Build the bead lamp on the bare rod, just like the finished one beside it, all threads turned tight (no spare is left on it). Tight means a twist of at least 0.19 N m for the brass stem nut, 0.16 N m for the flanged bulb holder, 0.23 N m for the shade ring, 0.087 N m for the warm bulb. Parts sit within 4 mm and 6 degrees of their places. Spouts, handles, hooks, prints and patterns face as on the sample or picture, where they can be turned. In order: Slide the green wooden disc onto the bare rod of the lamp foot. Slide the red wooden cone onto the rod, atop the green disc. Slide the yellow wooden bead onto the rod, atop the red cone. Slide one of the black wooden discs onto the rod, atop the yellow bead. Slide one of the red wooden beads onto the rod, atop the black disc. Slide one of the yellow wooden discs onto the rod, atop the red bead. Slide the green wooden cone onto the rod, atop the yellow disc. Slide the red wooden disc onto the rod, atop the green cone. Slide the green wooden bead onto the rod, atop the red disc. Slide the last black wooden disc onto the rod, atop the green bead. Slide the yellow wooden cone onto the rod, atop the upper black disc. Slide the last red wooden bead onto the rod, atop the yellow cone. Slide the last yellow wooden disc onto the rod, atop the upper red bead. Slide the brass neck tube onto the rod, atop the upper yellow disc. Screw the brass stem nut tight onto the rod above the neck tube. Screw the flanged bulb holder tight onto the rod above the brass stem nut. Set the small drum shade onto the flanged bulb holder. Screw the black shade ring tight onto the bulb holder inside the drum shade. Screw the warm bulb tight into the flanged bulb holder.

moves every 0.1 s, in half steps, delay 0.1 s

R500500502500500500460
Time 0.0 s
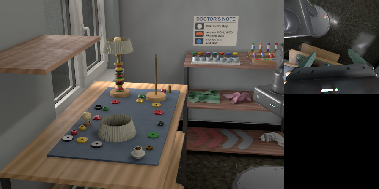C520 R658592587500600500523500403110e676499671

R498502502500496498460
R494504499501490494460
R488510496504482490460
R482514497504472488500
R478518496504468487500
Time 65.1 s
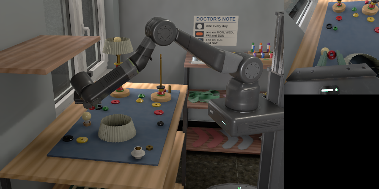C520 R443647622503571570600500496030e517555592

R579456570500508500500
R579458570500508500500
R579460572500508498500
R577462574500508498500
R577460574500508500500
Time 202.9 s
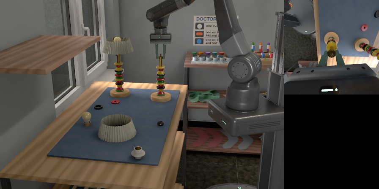C520 R520617704500600500401500514025e573508646

R502510498500508500500
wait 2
R502506498
R502500498498506500515
hold
R502500498500506500500
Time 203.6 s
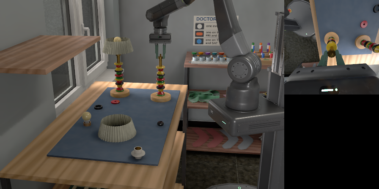C520 R520617704500600500402500518025e573508646

hold
hold
hold
hold
hold
R502478498
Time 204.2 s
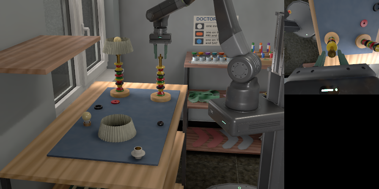C520 R521617704500600500402500520040e573508646

R501462494500498500510
R498472477500492500500
R493490458500484500500
R486508429500478500500
R482520404500474500500
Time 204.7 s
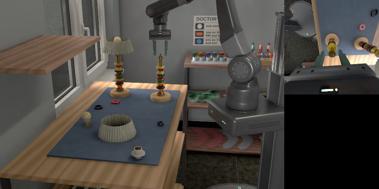C520 R519612695500600500400500509050e576506641

R480526393500472500500
R478528393500474500500
R478528393500474500500
R480528393500472500500
R479528395498472502500
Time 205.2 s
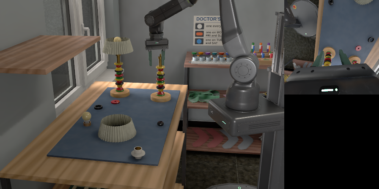C520 R512620666501600501402501483050e576504630

R477530395498472502500
R477532395498472500500
R477532395500470500500
R479532395500470500500
R479532395498470502500
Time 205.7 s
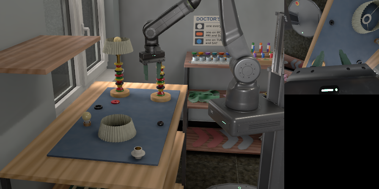C520 R507628640500600501409501458050e570506621

R477534397498468502500
R479534397498468500500
R479534395498468500500
R479534395498468502500
R479534397500466502500
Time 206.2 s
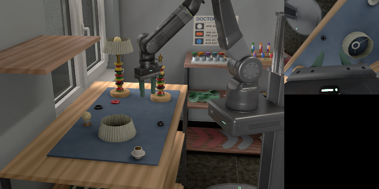C520 R500639608500600500428500431050e561511608

R481534397500466500500
R481536397498468500500
R483536398498468500500
R485536396498468502500
R485534396498468502500
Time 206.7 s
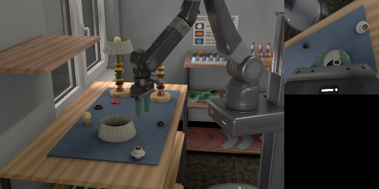C520 R495649579500600500453500412050e553519591

R487534396498470500500
R489534399500472500500
R489532407500474500500
R492526417498478500500
R496518442498484502500
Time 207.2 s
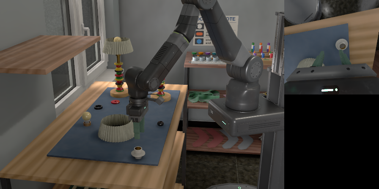C520 R492658554500600501476501403050e548530575

R497510467498490502500
R500504486
hold
hold
hold
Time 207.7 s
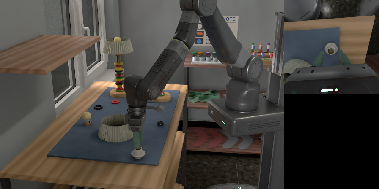C520 R491660547500600500482500402050e548532572

hold
hold
hold
R501498504
R501498506
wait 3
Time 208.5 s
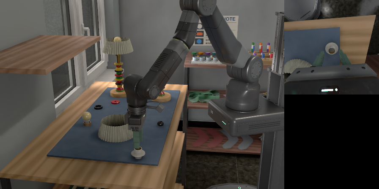C520 R491660548500600500482500402050e548532573

R500516502
R499534504
R499536504
R500526502
R502512502
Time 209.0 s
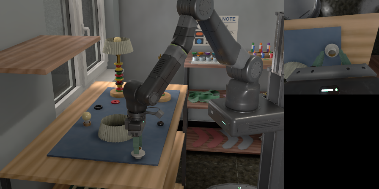C520 R491667548500600500482500402050e544536570

hold
hold
R502498500500500500474
hold
hold
hold
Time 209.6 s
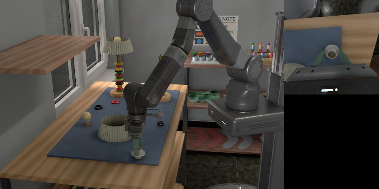C520 R491667548500600500482500402029e544536570

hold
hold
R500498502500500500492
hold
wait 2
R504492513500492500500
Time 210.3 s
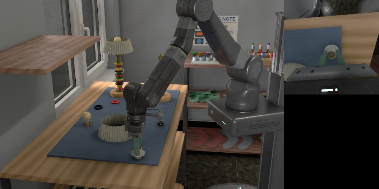C520 R491667548500600500482500402029e544536570

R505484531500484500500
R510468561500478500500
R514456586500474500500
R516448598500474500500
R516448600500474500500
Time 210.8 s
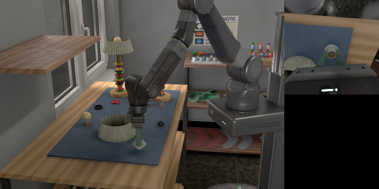C520 R493660563500600500500500400030e548526582

R516448598500474500500
R516448596502476500500
R516448596502476500500
R517446594500474500500
R517446594500474500500
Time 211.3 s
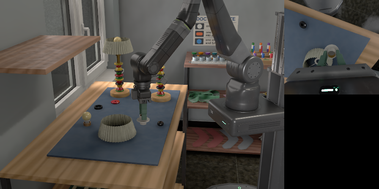C520 R497646589500600499524500403029e557514600

R516446596502474498500
R517446594502474500500
R519446594502474500500
R520446595502474500500
R519448594500474500500
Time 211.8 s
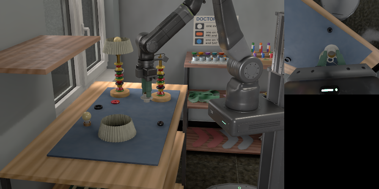C520 R502631616500600500548500412029e569507614

R518450596500474500500
R518450596502472500500
R520452597502472500500
R520454597502472498500
R520456599502472498500
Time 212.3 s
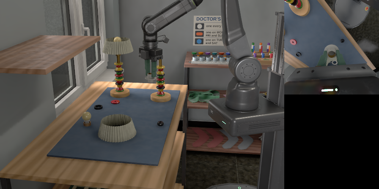C520 R507618642500600499569500428029e579503624

R520458599502472500500
R521462601500472500500
R521464601500472500500
R521470603502472500500
R523472603502472500500
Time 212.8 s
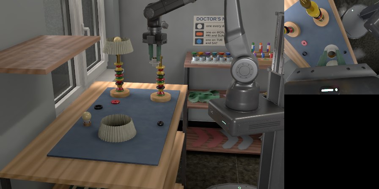C520 R513607670500600499586500449029e582503631

R523476603502472500500
R523480603502474500500
R522486595502478498500
R519490582502480498500
R513494557500486500500
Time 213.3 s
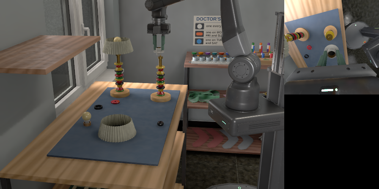C520 R519602700500600500596500473029e579505641

R508496534500492500500
R506496513502496500500
R502498502
hold
hold
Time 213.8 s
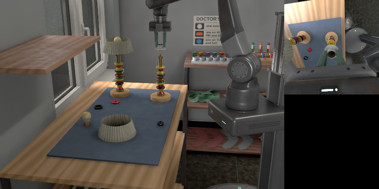C520 R520602705500600500597500477029e578506643

hold
hold
hold
R501498496
R501498494
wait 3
R503506496
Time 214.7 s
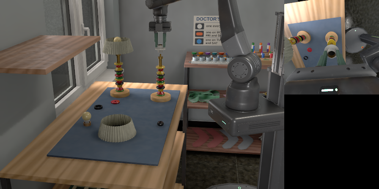C520 R520601704500600500597500477029e578506643

R503510494
R503512494
R501512496
R500512498
R500516498
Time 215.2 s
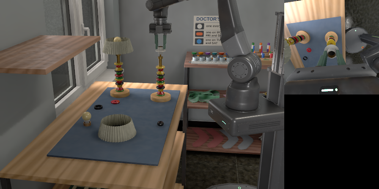C520 R521604704500600500597500477029e578506643

hold
hold
R500510498
R500504498
R502502500
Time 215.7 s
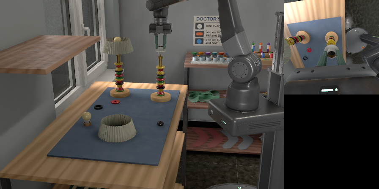C520 R521604704500600500597500477029e578506643

R502502502
R500502502
R498502498
R499498496
R501498494
